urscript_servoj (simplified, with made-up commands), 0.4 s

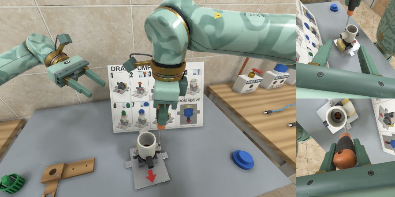R joints 121 12 -88 98 -108 114 -43, 436 4 238, 0 0 -100, 100 3 0, 33. L joints 93 58 -69 84 -69 106 -108, 503 224 262, -23 -85 -47, -97 26 0, 54. Torso joints 241. Base. Head 8 39. Camera 194 11 486, 77 10 -63, 13 -99 0
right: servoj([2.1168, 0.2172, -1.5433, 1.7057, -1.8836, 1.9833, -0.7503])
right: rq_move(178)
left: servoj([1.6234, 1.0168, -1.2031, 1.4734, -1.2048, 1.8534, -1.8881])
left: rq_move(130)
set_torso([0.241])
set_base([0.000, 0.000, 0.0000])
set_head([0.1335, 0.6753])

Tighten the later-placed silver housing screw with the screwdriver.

right: servoj([2.1544, 0.2189, -1.5928, 1.7025, -1.8142, 1.9190, -1.6601])
right: rq_move(201)
left: servoj([1.6206, 1.0163, -1.2041, 1.4721, -1.2055, 1.8528, -1.8902])
set_torso([0.242])
set_base([0.000, 0.000, -0.0003])
